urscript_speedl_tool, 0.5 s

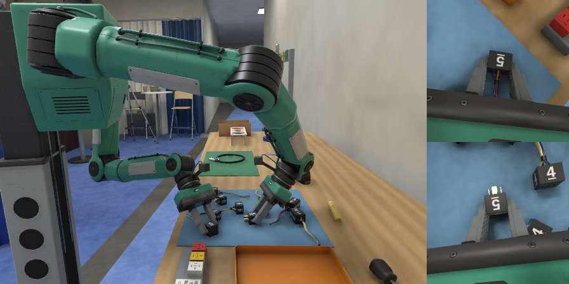R 116 397 786, -57 82 -6, -11 0 99, 27. L -21 400 732, 42 71 -57, -81 0 -59, 29. Base. Camera 415, -1 21 98, 100 2 0

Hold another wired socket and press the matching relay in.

speedl(in_tool([0.049, 0.000, -0.069, -0.06, 0.00, 0.06]), a=5) # right
rq_move(254) # right
speedl(in_tool([0.062, -0.004, -0.069, 0.02, -0.01, 0.00]), a=5) # left
rq_move(210) # left
set_base([0.000, 0.000, 0.000])
